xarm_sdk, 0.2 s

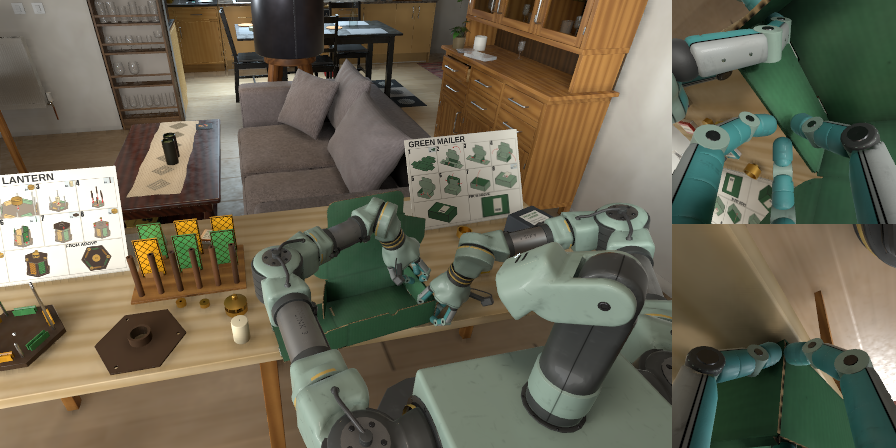R 483 -101 820, 18 21 -96, -55 83 8, 5, tips 0 -11 142, 8 4 142, -10 5 142. L 564 -81 887, 6 -50 -86, -11 86 -50, 15, tips 0 15 146, 13 -9 146, -12 -9 147. Base. Camera -199 310 1605, 81 -19 -56, -22 -98 1
right.set_servo_cartesian([483.2, -100.7, 820.4, 175.4, 15.6, -148.0])
right.set_gripper_position(27)
right.move_thumb(0.0, -11.0, 141.7)
right.move_index(7.5, 4.5, 142.4)
right.move_middle(-9.7, 5.3, 141.6)
left.set_servo_cartesian([564.0, -81.5, 887.3, -149.7, 0.0, -172.7])
left.set_gripper_position(87)
left.move_thumb(0.0, 15.3, 146.5)
left.move_index(12.7, -8.6, 146.4)
left.move_middle(-12.4, -8.7, 146.9)
base.move(0.0, 0.0, 0.0)

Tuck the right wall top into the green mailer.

right.set_servo_cartesian([482.2, -100.9, 818.3, 175.4, 15.6, -148.1])
right.set_gripper_position(84)
right.move_thumb(-2.0, 13.1, 124.6)
right.move_index(-2.6, -11.4, 133.4)
right.move_middle(15.5, -14.5, 114.6)
left.set_servo_cartesian([563.5, -81.7, 868.1, -149.9, 0.0, -172.6])
left.set_gripper_position(89)
left.move_thumb(0.0, 15.4, 146.5)
left.move_index(13.4, -7.3, 146.7)
left.move_middle(-13.6, -7.5, 146.8)
